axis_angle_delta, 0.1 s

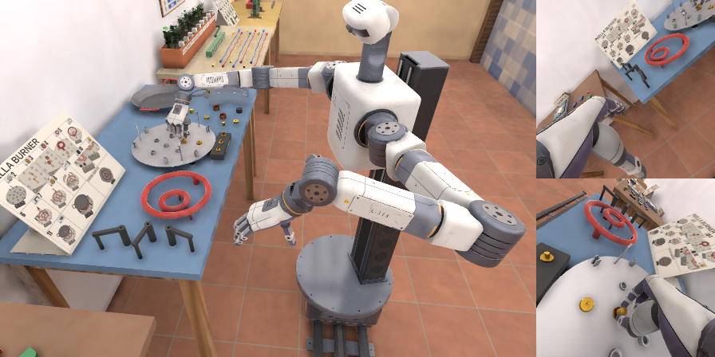R 672 -342 53, 0 0 -100, 49 87 0, 5, tips 15 33 124, 15 61 125, 6 45 69, -10 41 62, -22 40 56. L 421 410 222, 0 0 -100, -94 34 0, 96, tips 15 12 123, 21 -106 124, 4 -106 125, -13 -107 122, -28 -104 102. Base. Camera 489 931 819, -11 -77 -63, -99 14 -1

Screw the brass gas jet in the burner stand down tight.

right position: 0.0 0.0 0.0; gripper: 1.0; thumb: 0.1 -0.3 0.0; index: -0.1 0.3 0.0; middle: 0.0 0.0 -0.1; ring: 0.0 0.0 0.0; little: 0.0 0.0 0.0
left position: 0.0 0.0 0.0
base: 0.0 0.0 0.0
